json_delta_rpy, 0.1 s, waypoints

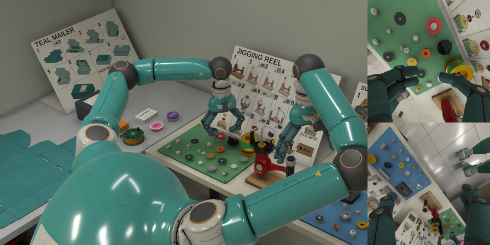R 482 -156 255, 1 0 -100, -90 43 0, 126, tips 0 -75 146, 12 74 147, -12 74 147. L 571 263 82, 0 -1 -100, 89 -46 0, 36, tips 0 27 129, 12 -26 130, -12 -25 130. Base. Camera -536 -1011 1153, 51 69 -52, 77 -63 -8

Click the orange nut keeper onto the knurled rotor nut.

{"right": {"position": {"x": -0.6, "y": -0.3, "z": -1.2}, "rotation": {"roll": 0.0, "pitch": -0.2, "yaw": -0.4}}, "left": {"position": {"x": 0.6, "y": 13.5, "z": -19.0}, "rotation": {"roll": 0.0, "pitch": 0.0, "yaw": -3.3}, "grip": 0.29, "thumb": {"thumb_x": 0.0, "thumb_y": 0.4, "thumb_z": -0.4}, "index": {"index_x": 0.0, "index_y": -0.6, "index_z": 0.1}, "middle": {"middle_x": 0.0, "middle_y": -0.5, "middle_z": 0.1}}, "base": {"forward": -0.2, "left": 0.1, "turn_left": 0.0}}
